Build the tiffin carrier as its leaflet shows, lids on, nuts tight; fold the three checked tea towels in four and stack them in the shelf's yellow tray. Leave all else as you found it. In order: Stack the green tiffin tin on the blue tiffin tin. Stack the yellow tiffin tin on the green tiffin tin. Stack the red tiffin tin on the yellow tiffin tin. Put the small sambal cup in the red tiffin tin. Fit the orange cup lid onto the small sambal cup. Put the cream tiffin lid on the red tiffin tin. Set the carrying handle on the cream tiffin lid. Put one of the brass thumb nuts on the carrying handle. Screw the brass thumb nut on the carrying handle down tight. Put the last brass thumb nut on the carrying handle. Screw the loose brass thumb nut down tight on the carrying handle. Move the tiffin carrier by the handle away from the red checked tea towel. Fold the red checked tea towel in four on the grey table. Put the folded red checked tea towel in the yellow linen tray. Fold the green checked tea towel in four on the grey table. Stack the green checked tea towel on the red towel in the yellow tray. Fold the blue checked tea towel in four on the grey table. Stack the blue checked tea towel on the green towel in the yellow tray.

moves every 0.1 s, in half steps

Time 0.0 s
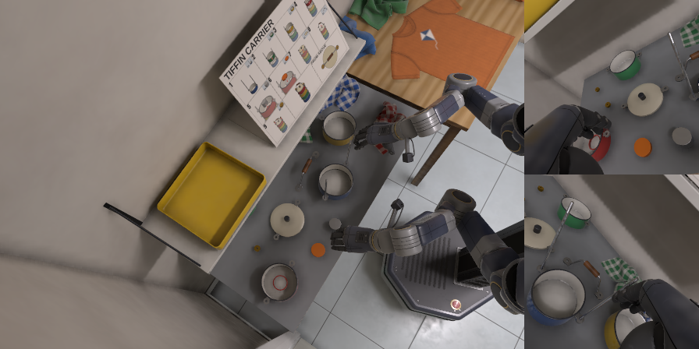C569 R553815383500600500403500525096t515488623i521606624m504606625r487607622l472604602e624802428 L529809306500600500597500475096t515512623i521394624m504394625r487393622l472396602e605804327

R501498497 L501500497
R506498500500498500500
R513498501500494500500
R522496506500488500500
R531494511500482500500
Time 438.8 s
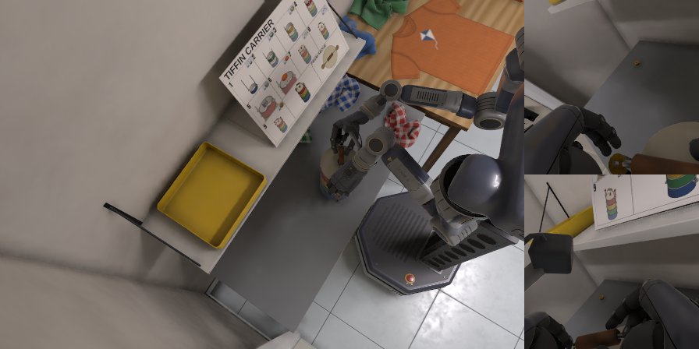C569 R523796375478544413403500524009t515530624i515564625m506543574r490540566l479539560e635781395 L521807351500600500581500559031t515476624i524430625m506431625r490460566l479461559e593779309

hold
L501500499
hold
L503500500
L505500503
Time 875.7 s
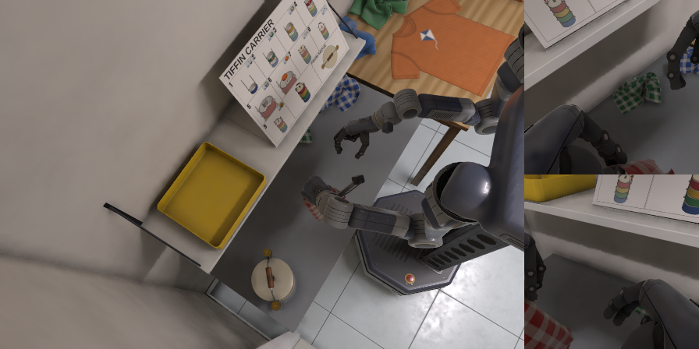C569 R530799376477582448409500540044t515518624i524576625m506576626r490540566l479539559e637791395 L508800344518597514567498426000t514464625i524451625m509449625r490457556l478458551e577791308

R511514516 L542528506489494504500
R514516520504498499500 L546530507487494505500
R515518521 L544530505487492505500e572486522
R514518520504498499500 L544532505486492503500e572480522
R512518520504498497500 L540530504486494503500e566478515
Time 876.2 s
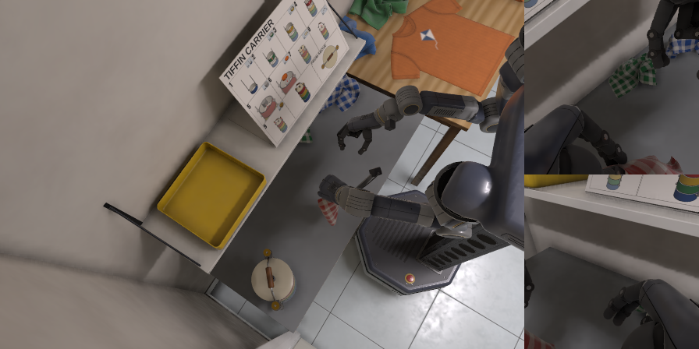C569 R533804381479584450408500539044t515518624i524576625m506576626r490540566l479539559e641790396 L520809345514599503572492431000t514464625i524452625m509449625r490457556l478458551e597787313

R507510513 L525518503e541486500
L510504500496498501500e512498487
R502500498 Le499504484
R502502502m500499500 L506504499498498500500
R508510511502498500500 L523518501494496501500e535486491
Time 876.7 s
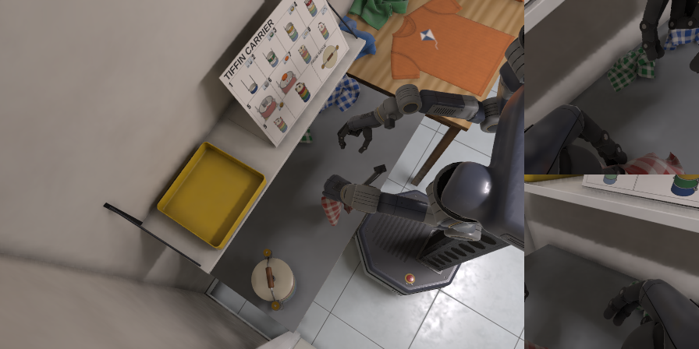C569 R534805383480585451408500538044t515518624i524576625m506576626r490540566l479539559e642790396 L522812345513599499574490433000t514464625i524452625m509449625r490457556l478458551e603785311

R514516518504498499500 L538528505488494502500e553478491
R517518521504498499500 L538534508488494502500e549478488
R515518521504498499500t500501500i500499500 L529536512490494500500e529486484
R512518520504498499500 L517538515489492498500
R510518520504498499500 L508538517491492496500
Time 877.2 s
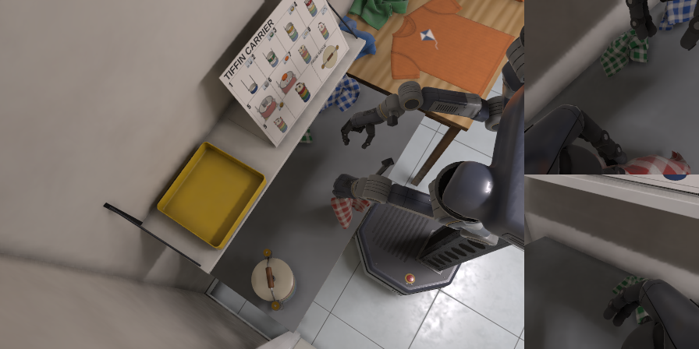C569 R537811389482587453407500536042t515518624i524575625m506576626r490540566l479539559e645790397 L530822348514598490578483440000t514464625i524452625m509449625r490457556l478458551e612781308

R510520520504498499500 L499538516493494493500
R512520520504498499500 L495536517494494493500
R513518522504498497500 L493534518497494495500
R512518520504498499500 L491532518497494495500
R512518518504498499500 L488532519497496495500
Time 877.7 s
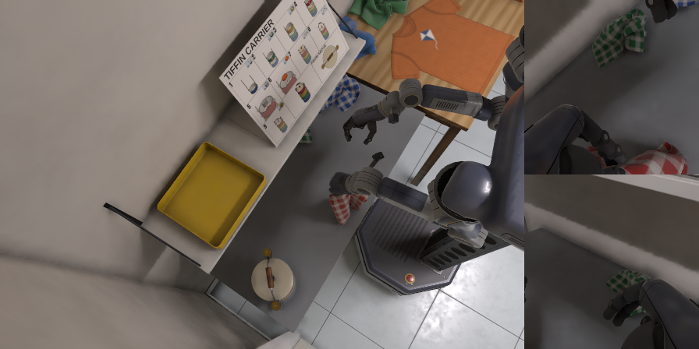C569 R540816395484588456406500534042t515518624i524575625m506576626r490540566l479539559e648789397 L528832353521597486580475445000t514464625i524452625m509449625r490457556l478458551e606784308

R512520518504500499500m500499500 L483532518497498496500
R509522516504500499500 L479530517
R508522517506498499500 L477528517500500498500
R503522516 L475528517
R502524512504500497500 L475528519
